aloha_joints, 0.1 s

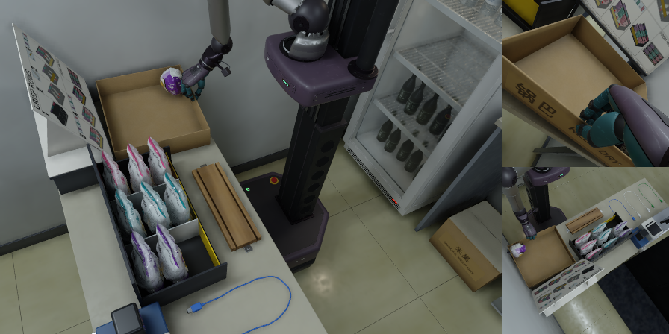R joints 54 68 -5 116 -53 -43 -8, 331 -250 908, 1 -7 -100, 100 5 0, 0, tips 16 39 124, 21 52 126, 4 51 124, -12 50 122, -27 49 109. Torso joints 918. Base. Camera 683 838 1896, -32 -55 -77, -90 42 8
[0.939, 1.188, -0.081, 2.026, -0.919, -0.754, -0.131, 0.00, 0.016, 0.039, 0.124, 0.021, 0.052, 0.126, 0.004, 0.051, 0.124, -0.012, 0.050, 0.122, -0.027, 0.049, 0.109, 0.918, 0.000, 0.000, 0.000]

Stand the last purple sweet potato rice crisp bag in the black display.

[0.939, 1.189, -0.081, 2.026, -0.914, -0.755, -0.132, 0.00, 0.016, 0.038, 0.124, 0.020, 0.053, 0.126, 0.004, 0.052, 0.124, -0.012, 0.051, 0.122, -0.028, 0.051, 0.109, 0.918, 0.000, 0.000, 0.000]
